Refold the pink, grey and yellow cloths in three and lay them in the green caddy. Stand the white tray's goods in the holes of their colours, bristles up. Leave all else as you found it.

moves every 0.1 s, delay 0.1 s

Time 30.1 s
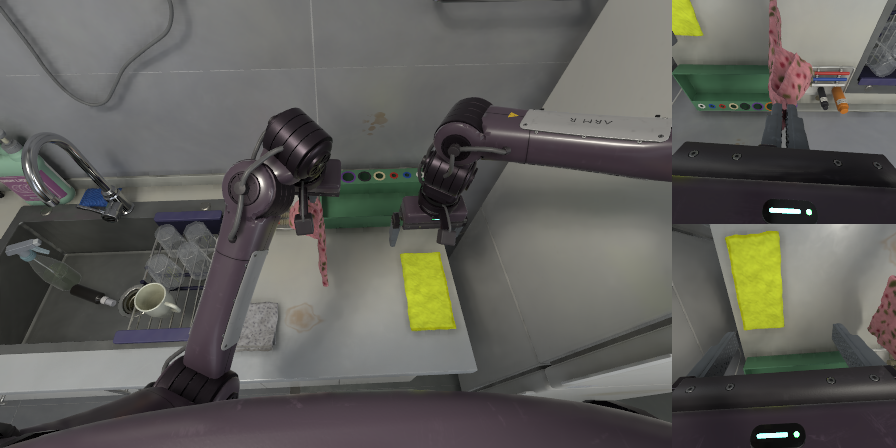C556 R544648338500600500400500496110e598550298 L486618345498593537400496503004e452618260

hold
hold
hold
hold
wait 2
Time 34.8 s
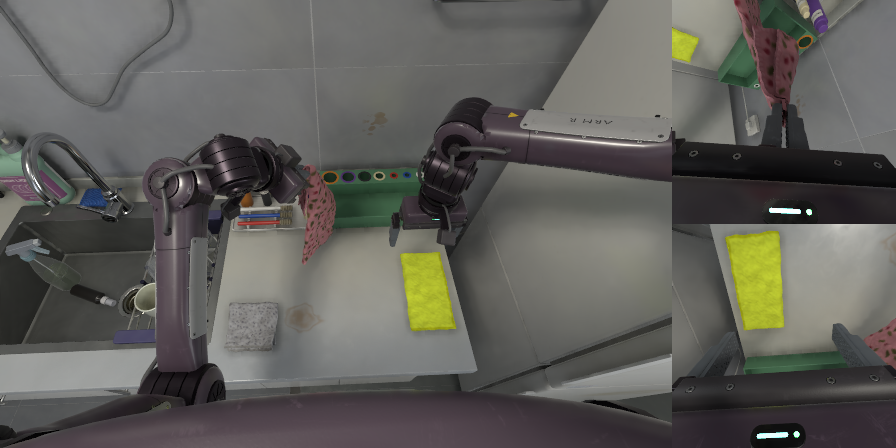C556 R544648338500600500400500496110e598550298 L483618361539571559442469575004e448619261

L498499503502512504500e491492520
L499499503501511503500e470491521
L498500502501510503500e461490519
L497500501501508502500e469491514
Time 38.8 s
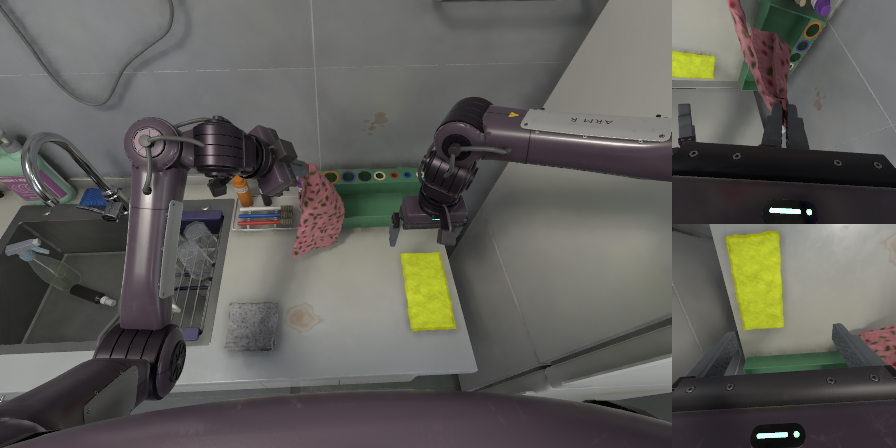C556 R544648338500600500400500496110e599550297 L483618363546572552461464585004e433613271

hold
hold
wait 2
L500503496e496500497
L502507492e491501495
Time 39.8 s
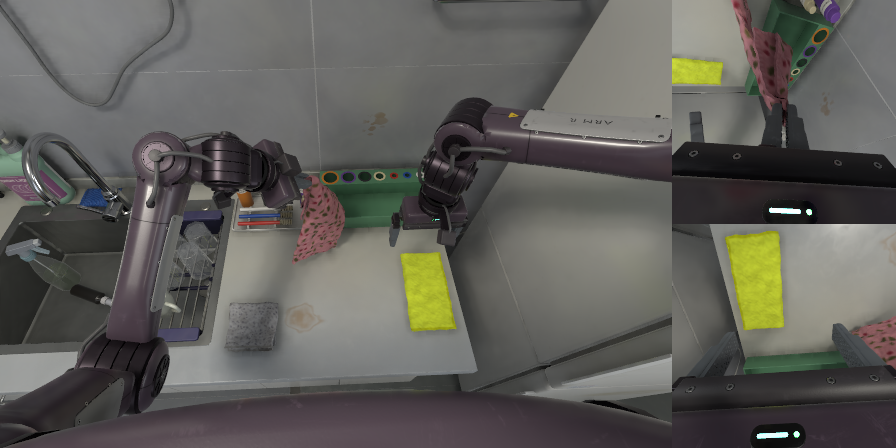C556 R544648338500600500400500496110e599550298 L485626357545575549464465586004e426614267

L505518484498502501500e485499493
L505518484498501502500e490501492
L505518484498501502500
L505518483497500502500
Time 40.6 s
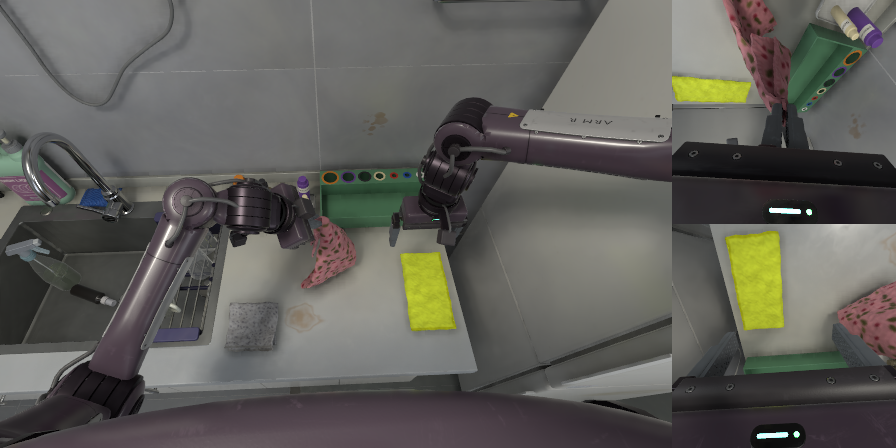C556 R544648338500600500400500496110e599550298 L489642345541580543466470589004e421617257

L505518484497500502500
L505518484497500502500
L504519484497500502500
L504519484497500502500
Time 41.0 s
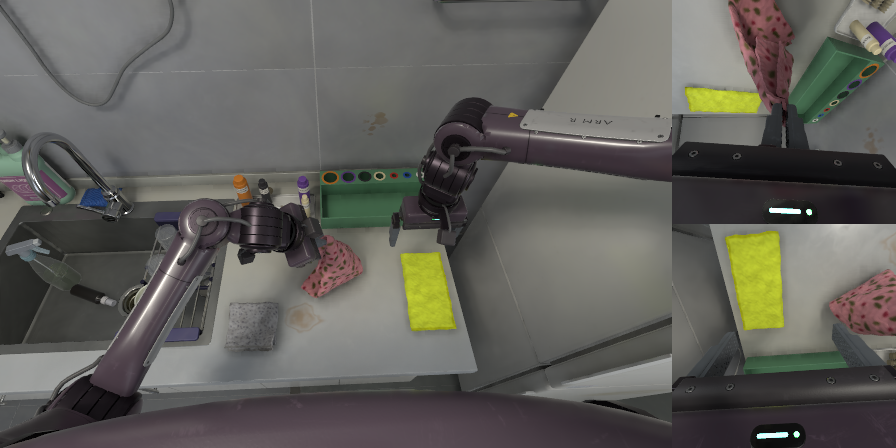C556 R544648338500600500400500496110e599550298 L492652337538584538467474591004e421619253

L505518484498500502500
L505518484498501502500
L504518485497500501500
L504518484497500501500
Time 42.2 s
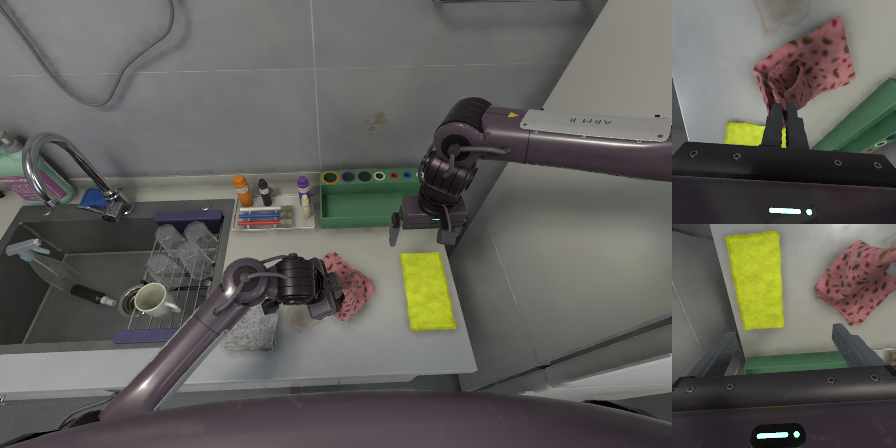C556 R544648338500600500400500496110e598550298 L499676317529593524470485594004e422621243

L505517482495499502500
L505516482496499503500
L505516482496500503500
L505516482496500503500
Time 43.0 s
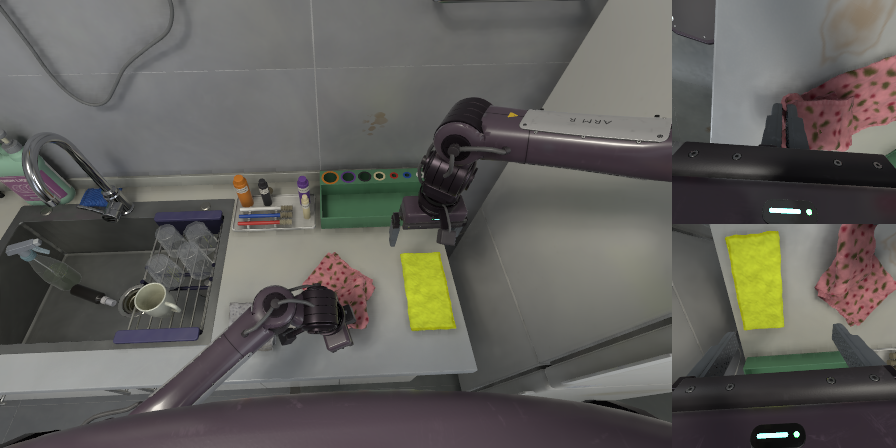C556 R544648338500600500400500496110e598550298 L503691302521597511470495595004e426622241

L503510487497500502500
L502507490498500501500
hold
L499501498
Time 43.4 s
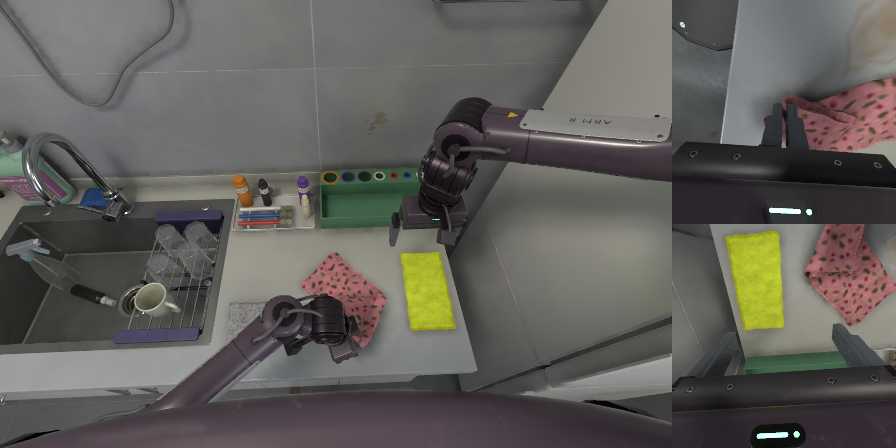C556 R544648338500600500400500496110e598550298 L504694299519598509470497595004e427622241

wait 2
L500499499
R499501499 L500498499
R499505499e498506501 Le505507498
R499509498e499510501 Le506512496
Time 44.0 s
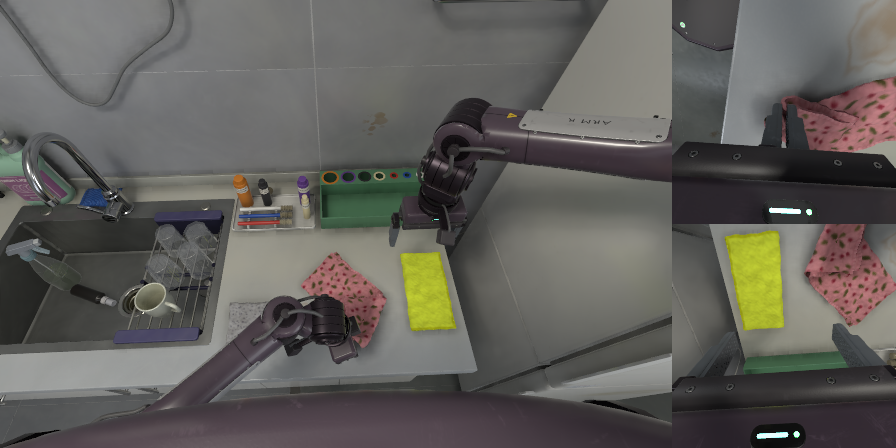C556 R544649338500600500400500496110e598549298 L504692299519598509470497595004e427622240

R499511498e499513501 Le507515496
R500513499e499515501 Le508516495
R500515499e499518501 Le511519493
R499517499e498519501 Le514521491
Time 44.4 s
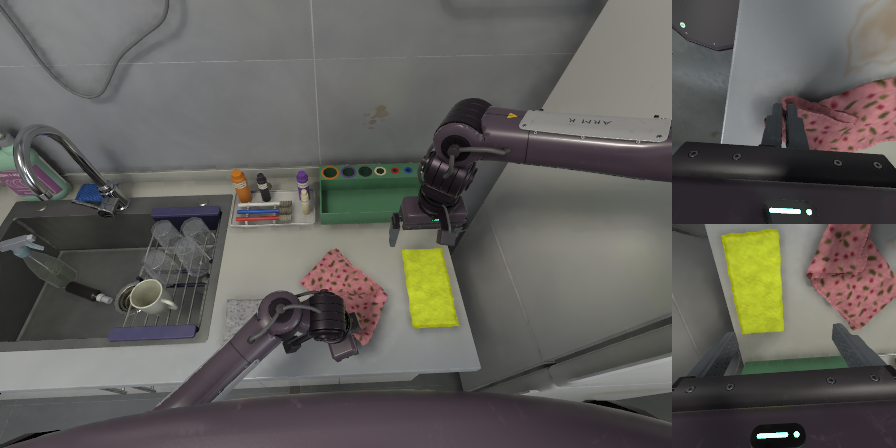C556 R544648338500600500400500496110e598549298 L504685299519598509470497595004e430622237

R499518499e498520501 Le517522490
R499518499e498520501 Le520522490
R499518499e499519501 Le522521490
R499516499e499518501 Le522518490
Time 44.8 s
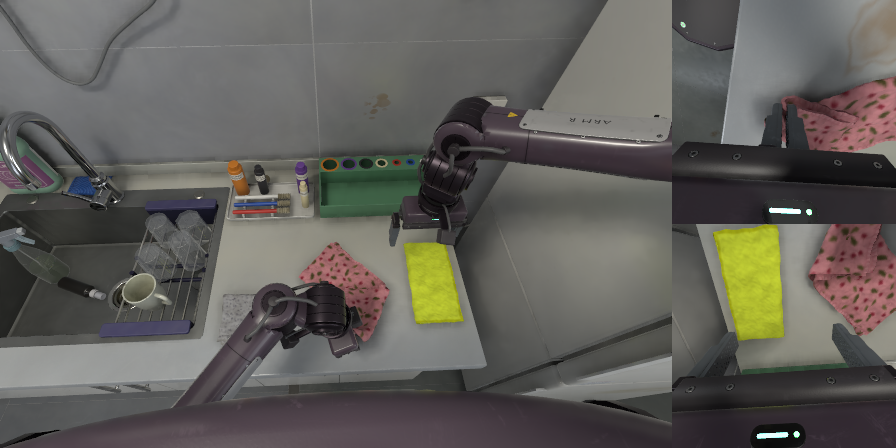C556 R544648338500600500400500496110e598549298 L504676299519598509470497595004e437623232

R499514499e499515501 Le521515491
R500512499e499513501 L499500499e519512493
R499509499e499510501 Le515508495
R499505499
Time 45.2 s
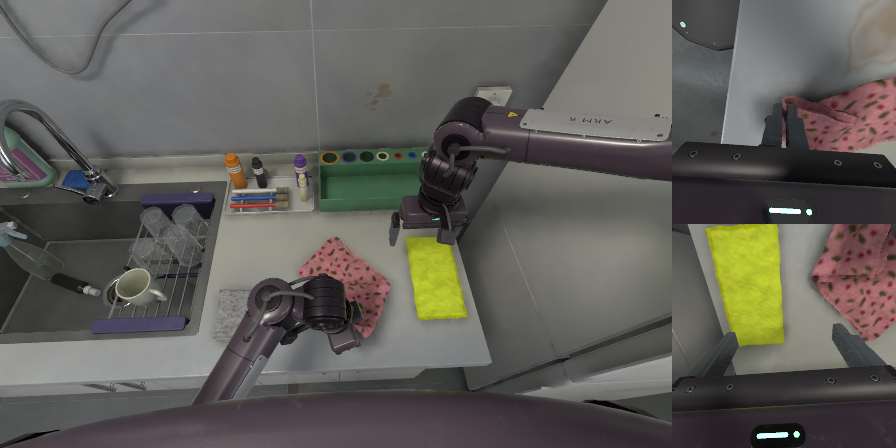C556 R544648338500600500400500496110e598550298 L504672299519598509470497595004e444624228

hold
hold
hold
hold
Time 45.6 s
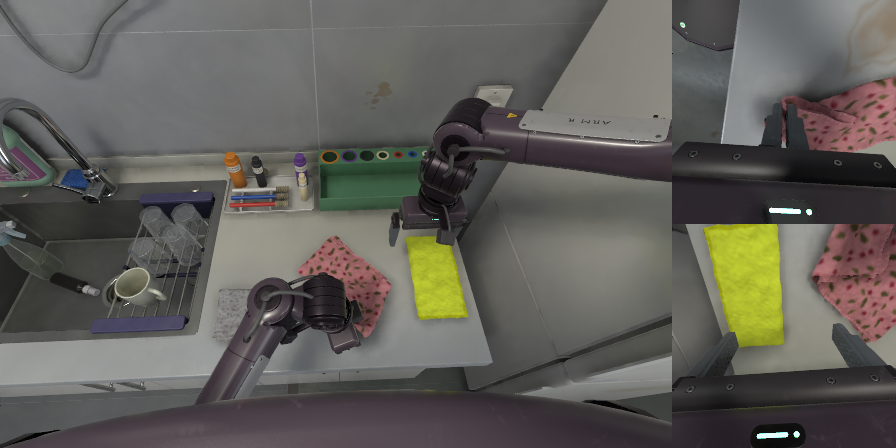C556 R544649338500600500400500496110e598550298 L504672299519598509470497595004e444624228

L500500499500500500521
hold
L499500499
hold
hold
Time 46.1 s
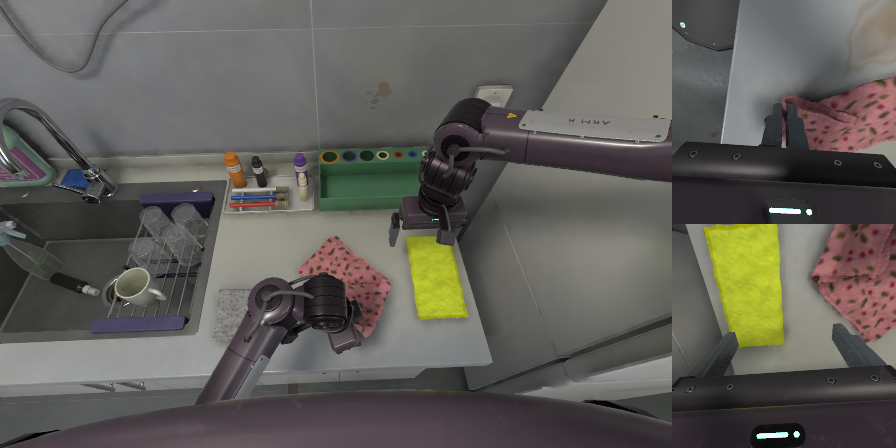C556 R544649338500600500400500496110e598550298 L504672299519598509470497595014e444624228

hold
L500500499500500500518
hold
hold
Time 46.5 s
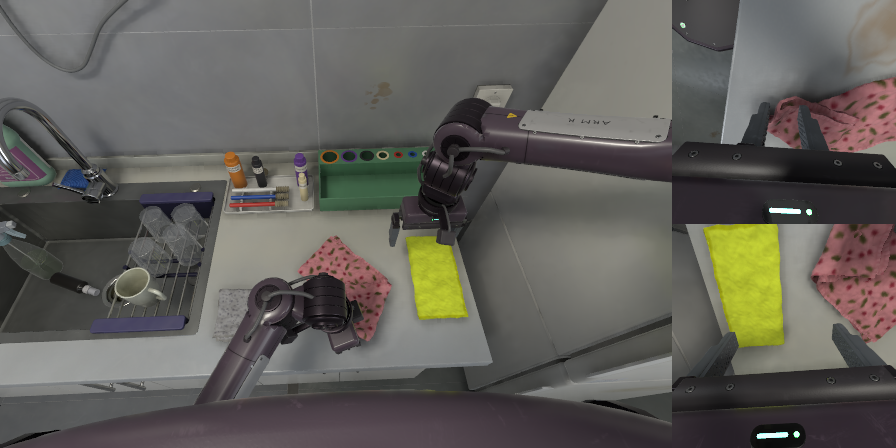C556 R544649338500600500400500496110e598550298 L504672299519598509470497595043e444624228

L499499499
hold
hold
hold
Le503501497
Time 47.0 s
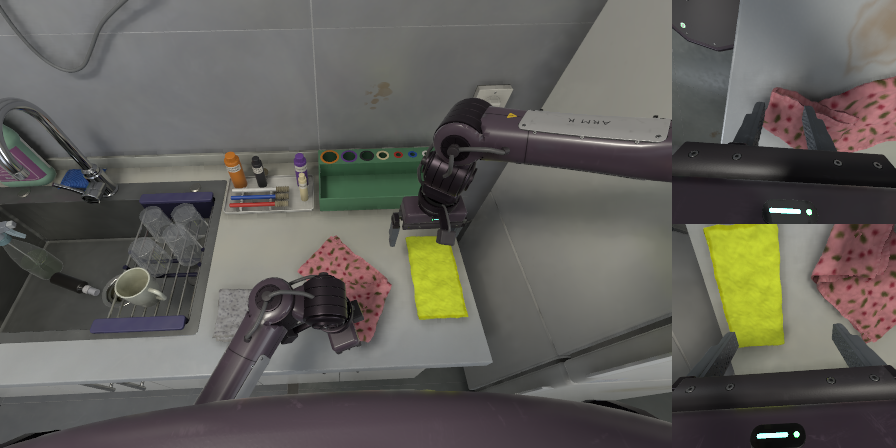C556 R544649338500600500400500496110e598550298 L504672299519598509470497595043e444624228

Le502501493
Le500500492
Le498499493
Le498499493
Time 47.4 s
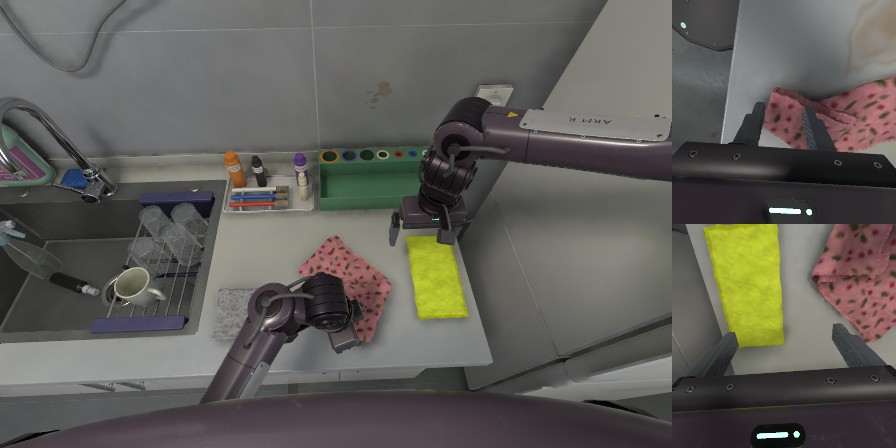C556 R544648338500600500400500496110e598550298 L504671299519598509470498595043e444624225

hold
Le498499495
L498496501
L497492501
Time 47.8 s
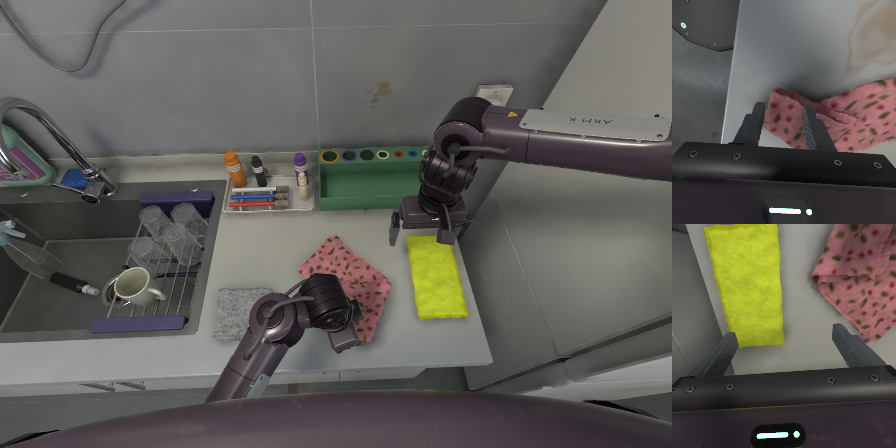C556 R544648338500600500400500496110e598550298 L504671299519598509470498595043e443623222

L496487502
L495483503
L494481504
L494481505e514498498
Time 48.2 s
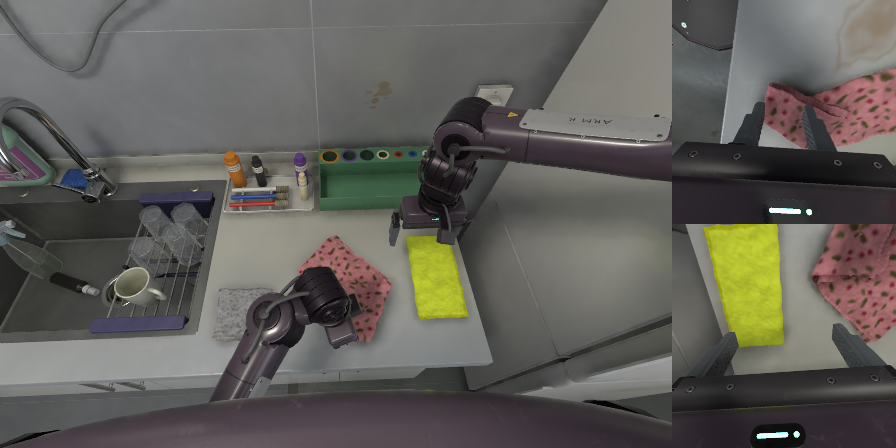C556 R544648338500600500400500496110e598550298 L502664301519598509470497595043e449623220

L495484504e511498500
L496487502e509499501
L497492501e506499502
Le503500502
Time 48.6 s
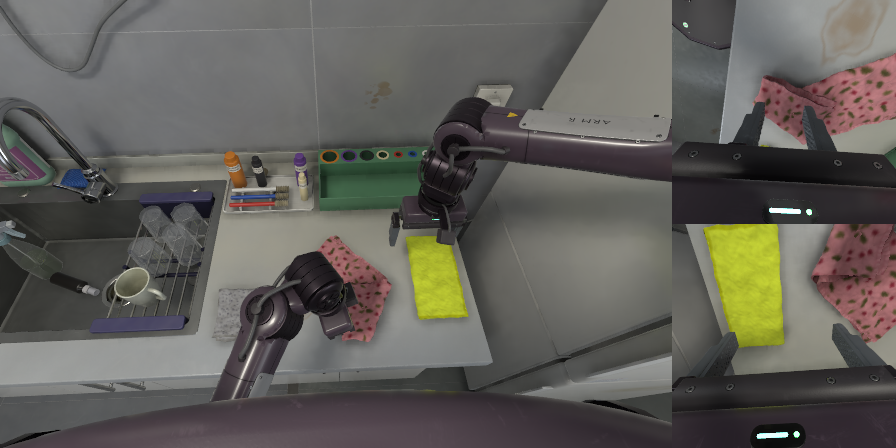C556 R544648338500600500400500496110e598550298 L501659302519598509470497595043e452622220

hold
hold
hold
L500500500
L503500503501499499500
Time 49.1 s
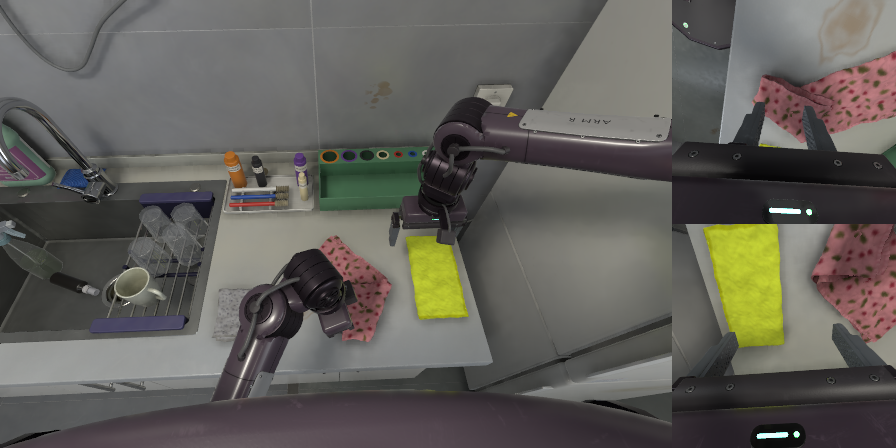C556 R544648338500600500400500496110e598550298 L501659303519598509470497595043e452622220

L508501509502499499500
L512503515504498498500
L517505520505498497500
L520506523505497497500e496502531
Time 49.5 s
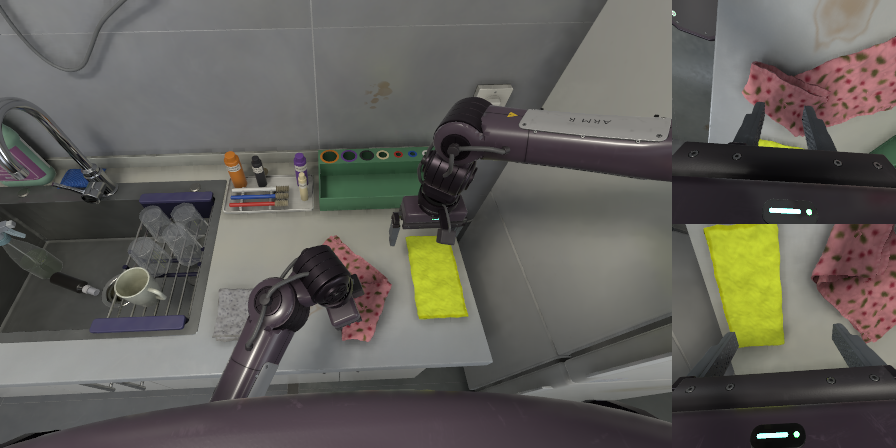C556 R544648338500600500400500496110e598550298 L507660309522597514467493594043e450624227

L522507526505497496500e495501537
L522508528504496495500e493499540
L519509529503495495500e491497543
L515511530502495496500e490493546
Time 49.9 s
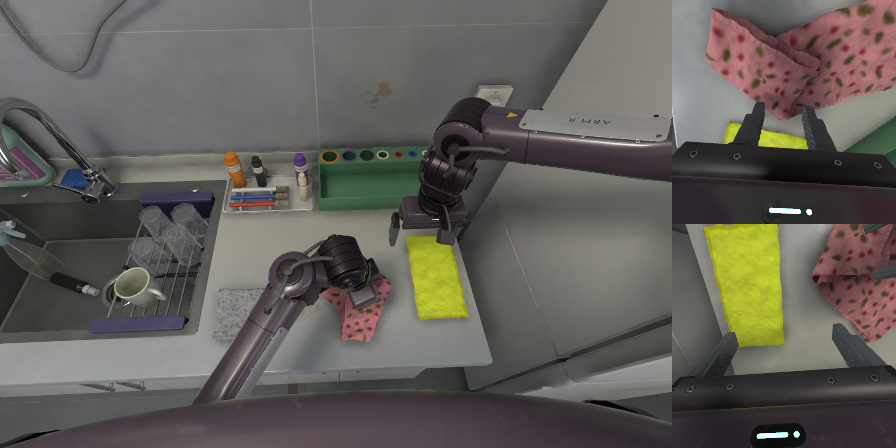C556 R544648338500600500400500496110e598550298 L517664322526594521461490591043e446623244

L509512530500494496500e489489547
L502512530498493496500e488486547
L494512530497491497500e488483546
L486510530495490498500e488479544
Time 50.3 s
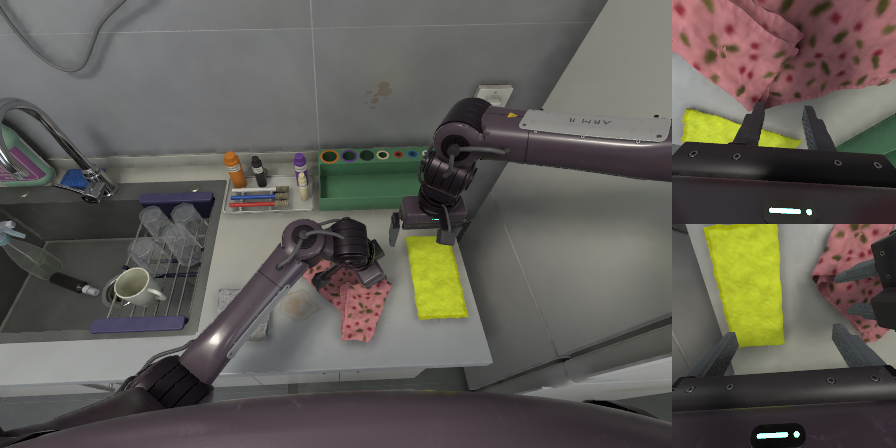C556 R544648338500600500400500496110e598550298 L518670335528593523450494586043e441617264

L479507529494489498500e489477541
L475504528494488499500e490476537
L472501526494487500500e492476532
L473498523494488500500e494477527
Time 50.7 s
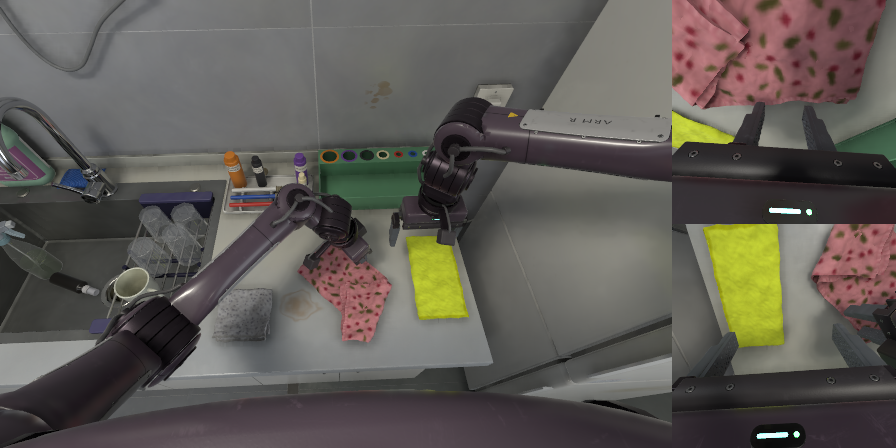C556 R544648338500600500400500496110e598550298 L507673350524595518433503574043e436608280

L474497519495489500500e495479523
L479496515496491500500e497483517
L484496510497493500500e499487512
L490497505e500492508
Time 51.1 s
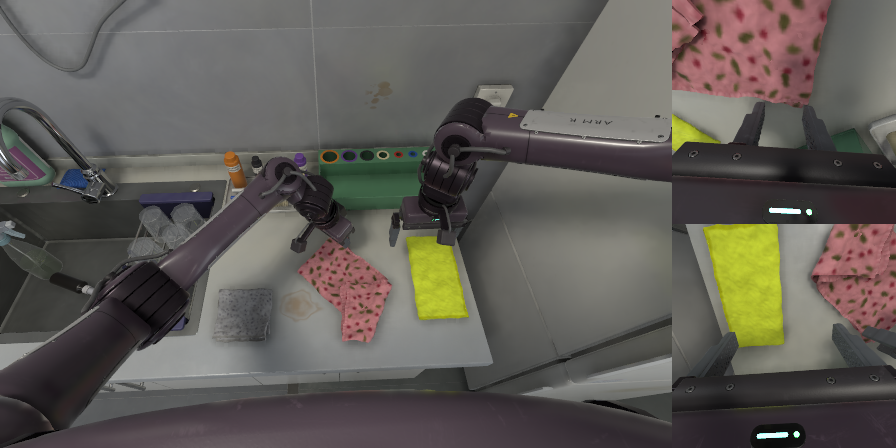C556 R544648338500600500400500496110e599550297 L499672356522596516425507565043e434601287

hold
L499498499500500500500
hold
hold
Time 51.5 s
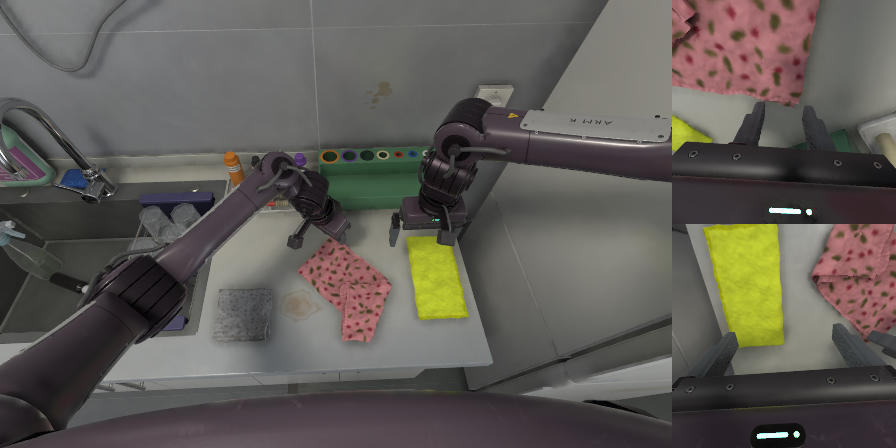C556 R544648338500600500400500496110e598550298 L498671356522596515424507565043e434600288

hold
R498499499
R496497498500500501500
R493496498499500503500
R490494498499500504500
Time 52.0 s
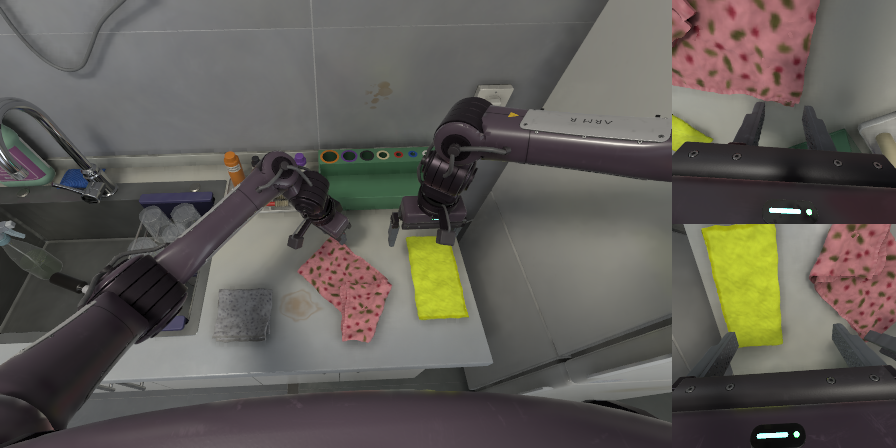C556 R543648338498600499400498496110e599550297 L499671356522596515424507565043e434600287

R487492499499500505500
R483490499498500506500
R481489498497500508500e499506501
R477488496497499510500e501508499
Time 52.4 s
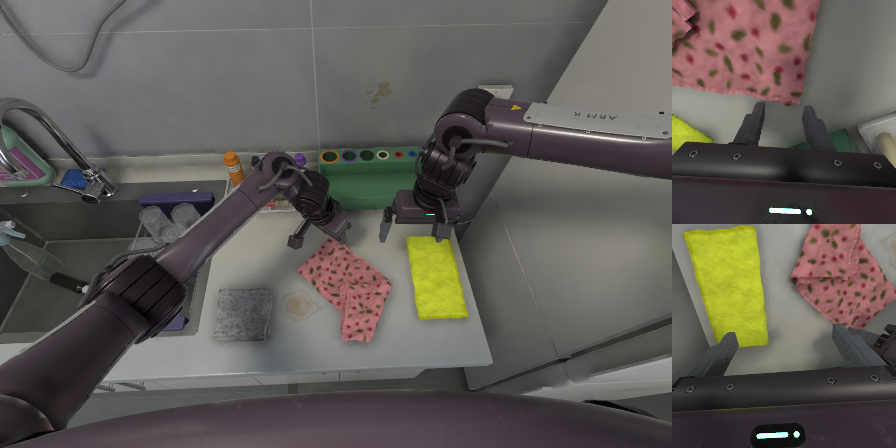C556 R536644338488599496401488496110e599551297 L499671356522596515424507565043e434600287

R474489493497496512500e501509499
R472494490497493513500e501512498
R473502486496490514500e499515500
R474507484497488515500e501518497
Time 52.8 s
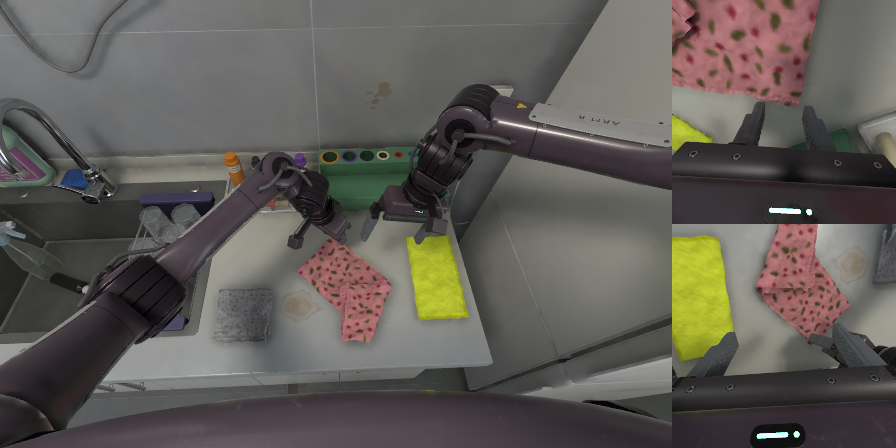C556 R524641334470595489406468487110e600555296 L499671356522596515424507565043e434600288

R475509484498487515500e499519498 L499499499
R475509482499487516500e500520496
R474507481501487518500e501521495
R474506481502487519500e501523493
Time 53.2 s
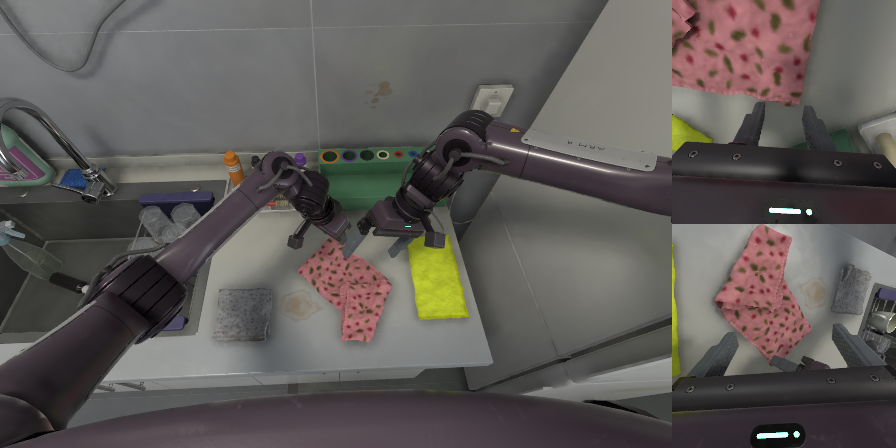C556 R511646326448583478424443468110e601564293 L499671356522596515424507565043e434600287

R475505482503487520500e500524492
R476504483504488522500e501524490
R477502483506489523500e502523488
R479500483508490524500e502523487
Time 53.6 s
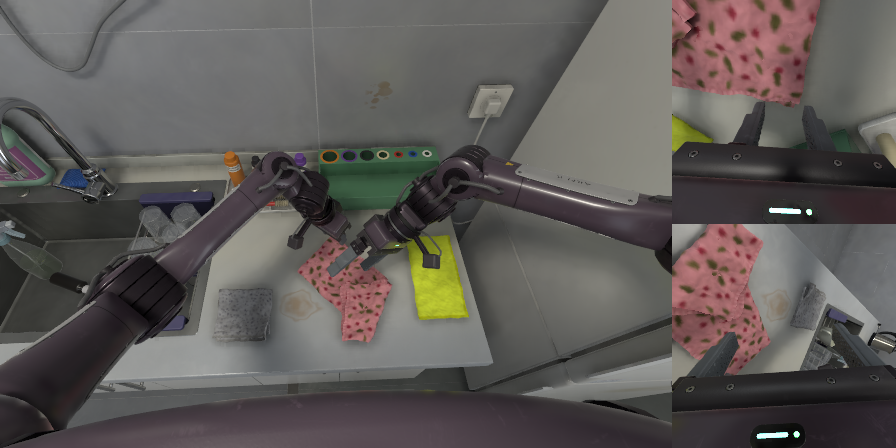C556 R502648319430566473450427453110e602575289 L499671356522596515424507565043e434600287

R482499485510491524500e502524484
R484499487512493525500e502524482
R487498488515496525500e503522481
R491497489517498525500e504521478
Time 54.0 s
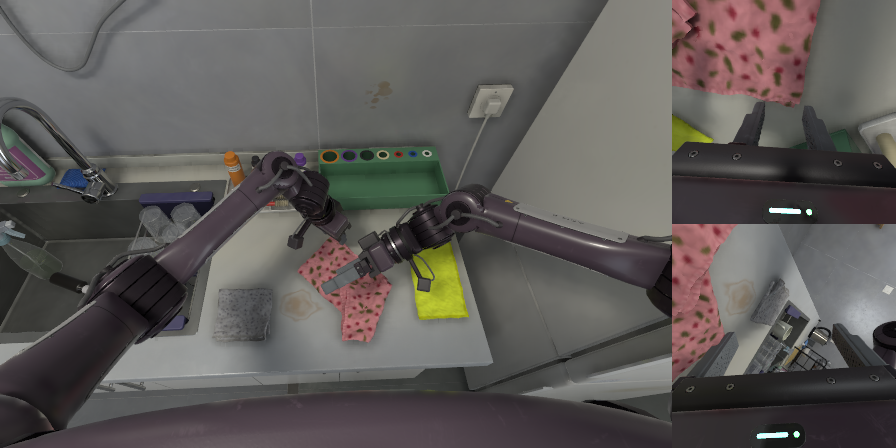C556 R495647314412541474485426435110e604585280 L499671356522596515424507565043e434600288

R495496491519499524500e502521477
R497495494522502523500e502520476
R496490500526506521500e503518474
R496485506529510519500e503517472
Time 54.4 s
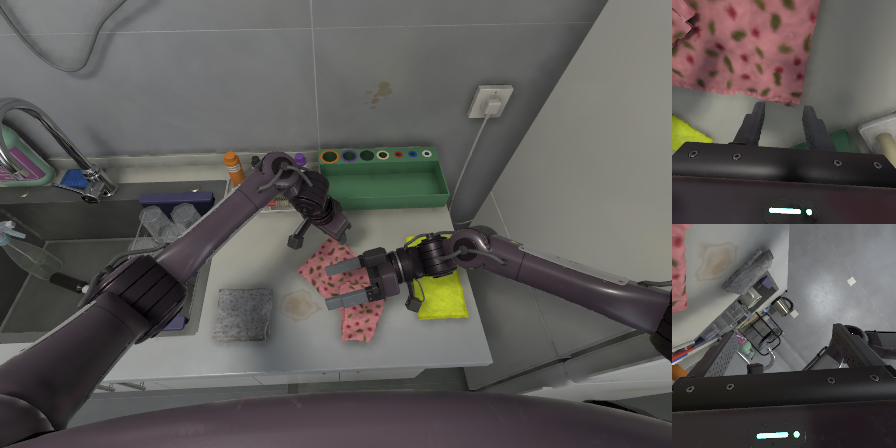C556 R493645312402515486505451413110e606593269 L499671356522596515424507565043e434600288

R500481510531513516500e503515471
R505481511533515514500e503513470
R511482513533517511500e503510469
R518483514533519507500e503508468
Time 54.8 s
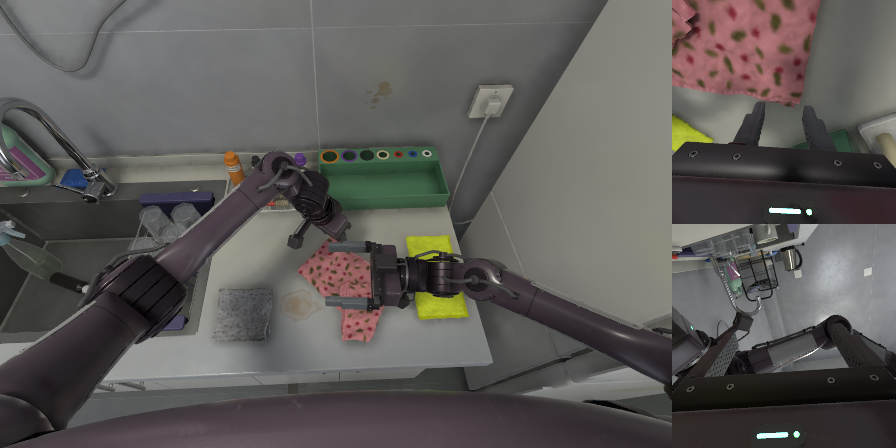C556 R497636319401492514486505401110e608598256 L499671357522596515424507565043e434600288

R524484513534521504500e504506467
R529485512534523501500e504503467
R534485511534524498500e503501467
R538486510534525494500e503499467
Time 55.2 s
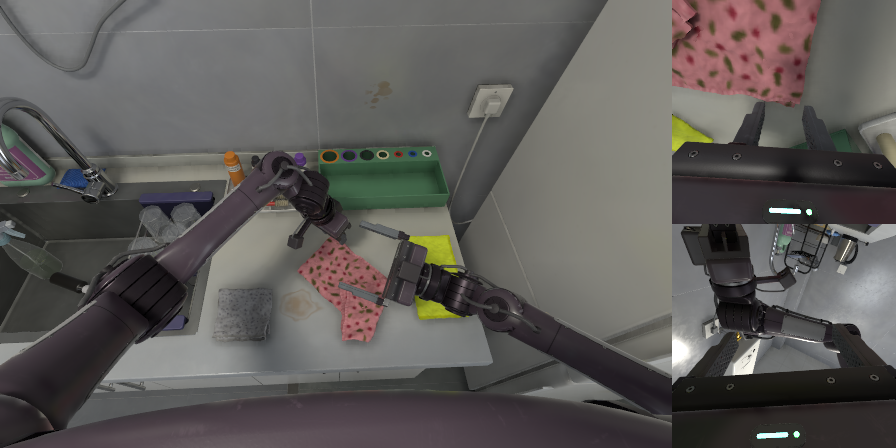C556 R509630324409480537458547422110e610599240 L498671357522596515424507565043e434600288

R541487508533525491500e503496468
R543486508532527487500e501495469
R534487522528531482500e493504473
R517491541519532480500e480520484
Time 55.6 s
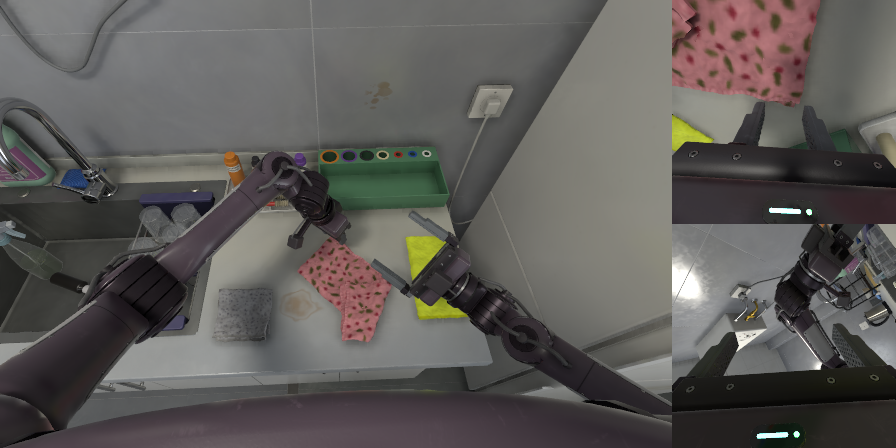C556 R527625330425475562451584475110e610598227 L498671357522596515424507565043e434600288

R505494552509530481500e470529494
R502496552502527482500e466530499
R505498546499524481500e465528501
R508499538496522481500e465525502
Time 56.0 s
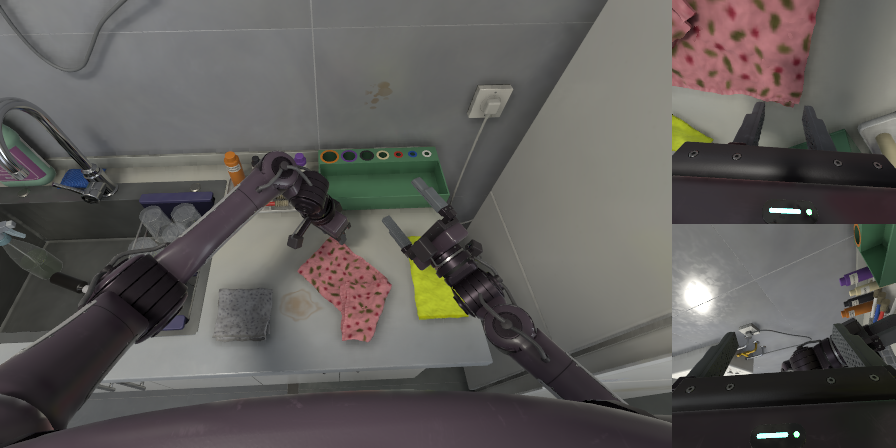C556 R532623354454490588477597499110e597609225 L498671357522596515424507565043e434600288

R508500531493519481500e464523504
R508501526491516481500e462521506
R508504521489513482500e462519507
R508505515487510483500e462516508
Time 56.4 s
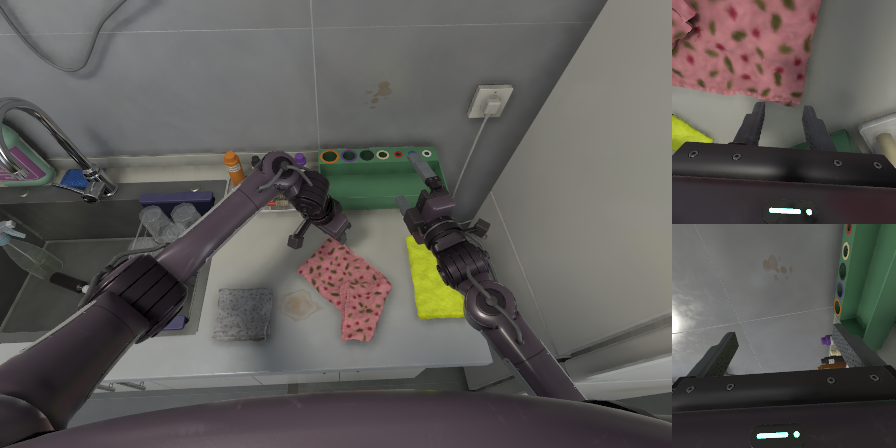C556 R536625365476514596504599487110e581618226 L499671357522596515424507565043e434600288

R507506509486508484500e462513508
R505506504485505485500e462510509
R503507499484502486500e463508509
R502509495484499487500e465506510
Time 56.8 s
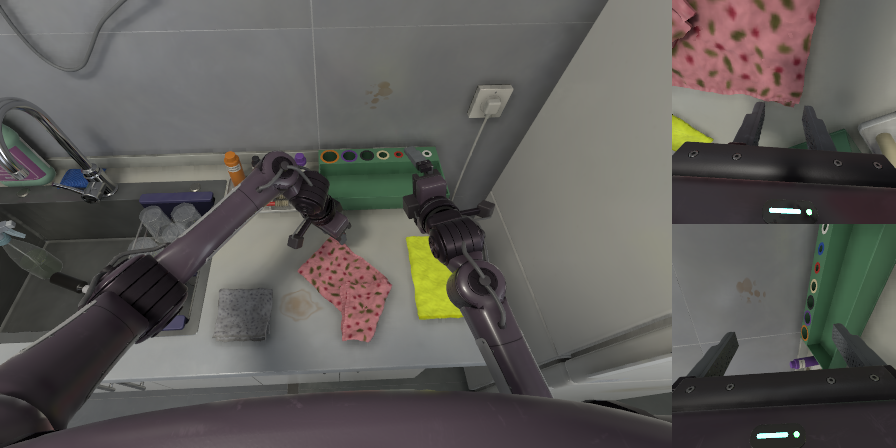C556 R539628367488540591524590463110e565623229 L499671357522596515424507565043e434600288

R500513494483497489500e470505513
R500521493480497492500e477503517
R501528493478497495500e484501521
R503530492478497496500e489501523
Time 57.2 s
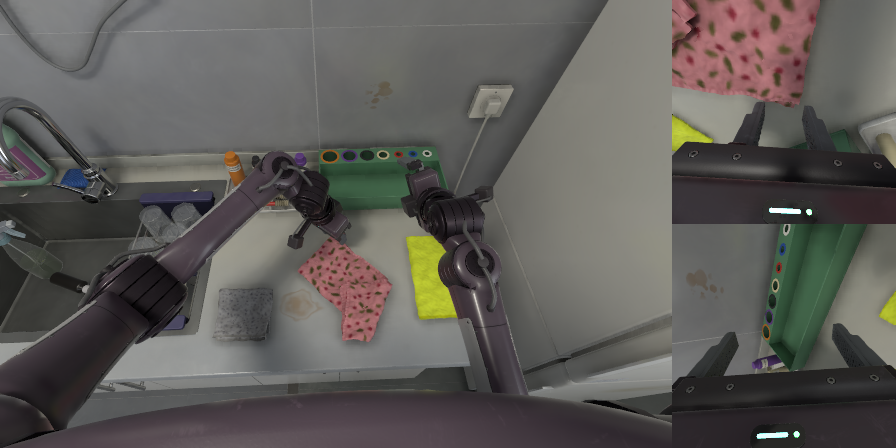C556 R540639364489567573536571440110e555624235 L499671357522596515424507565043e434600288

R504529490479497496500e491500523
R504525488480497496500e492499522
R505520487480497496500e493498522
R505517486481497496500e493498521
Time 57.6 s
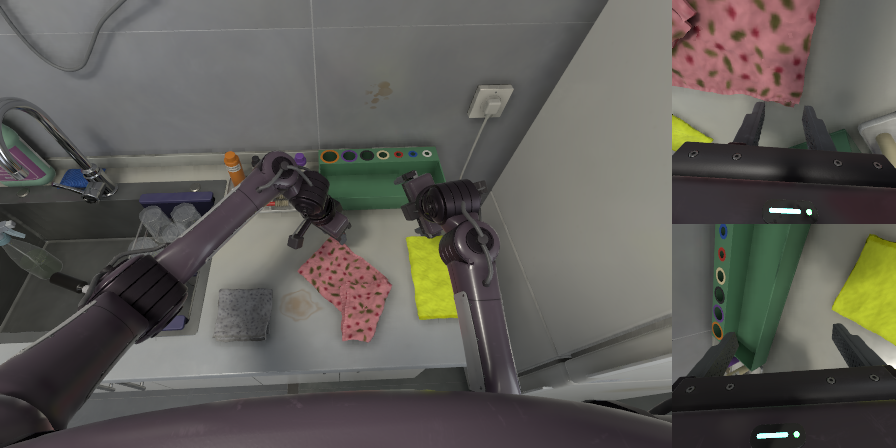C556 R542650359491587549543547423110e551624243 L499671357522596515424507565043e434600288

R504514485483497497500e493498519
R504510485484497497500
R505507486485498497500
R504505487487498497500
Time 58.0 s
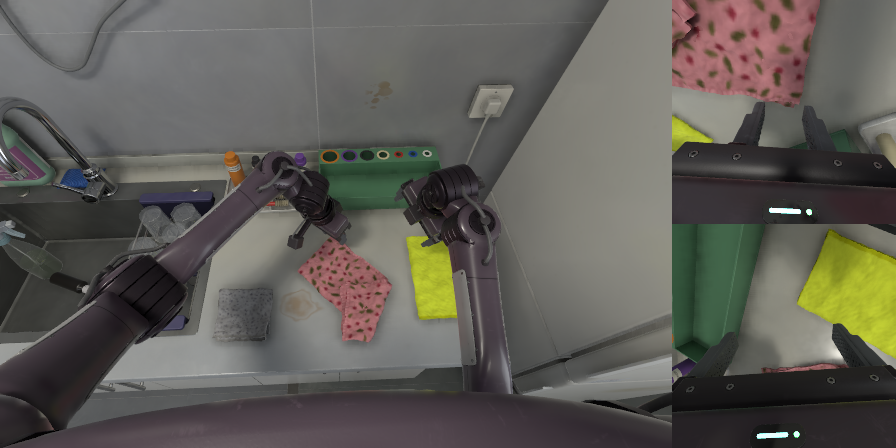C556 R544654353494596526548526416110e548623250 L499671357522596515424507565043e434600288

R504503487488497497500
R504501488489497497500
R504501489490498497500
R503500490491498497500
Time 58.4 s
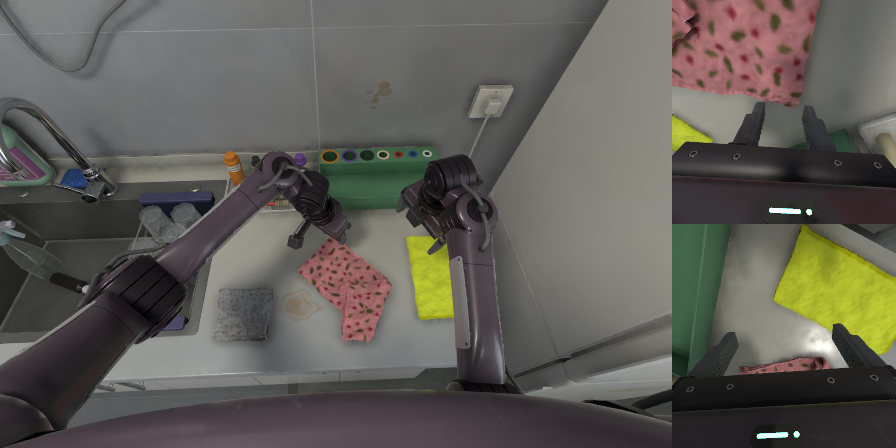C556 R545655348497599510552510415110e547622255 L499671356522596515424507565043e434600288

R503499492493499498500e496497511
R502499493495499499500e495497510
R501499494495499499500e497497507
R502498495496499499500e500498507
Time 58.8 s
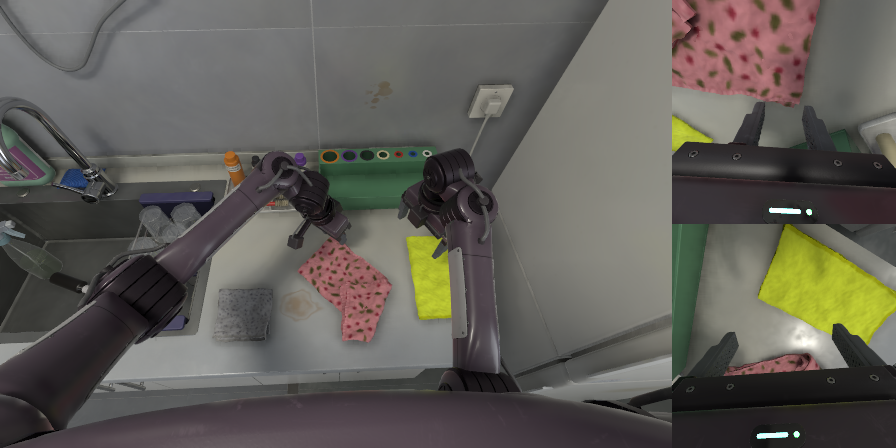C556 R546655346499600501554501416110e546621258 L499671357522596515424507565043e434600288

R501498497498499499500e500499505
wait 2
R500500499
hold
R500499498
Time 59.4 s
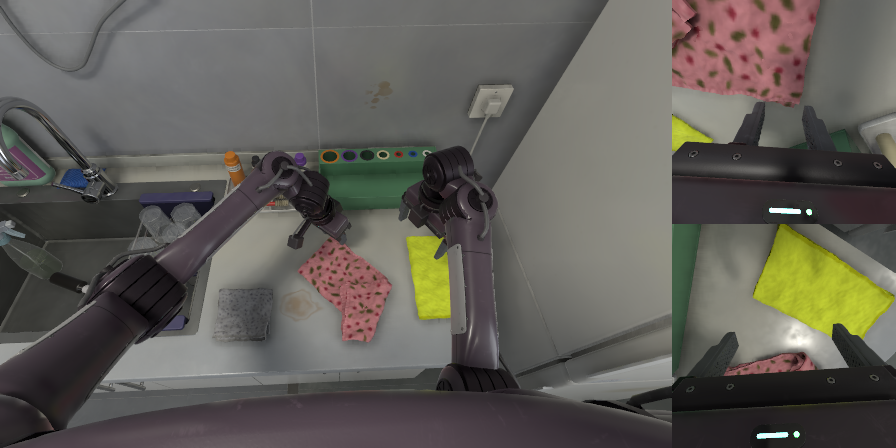C556 R547655345500600500554500416110e545621258 L499671356522596515424507565043e434600288

hold
hold
hold
L500501499
L500503499
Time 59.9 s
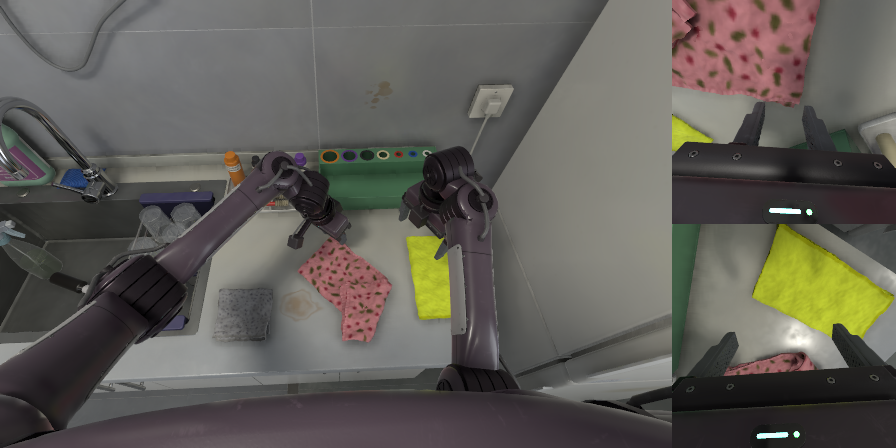C556 R547655345500600500554500416110e545621258 L499671357522596515424507565043e434600288

L500504499
L499505499
L499507498500499501500
L499508498
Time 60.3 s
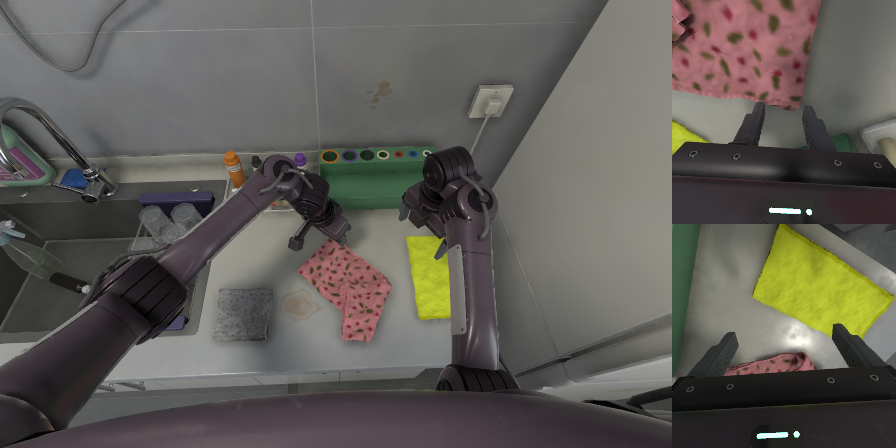C556 R547655345500600500554500416110e545621258 L499674356522596515424507565043e435600287

L500507499
L500506499
L500505499
L500503499
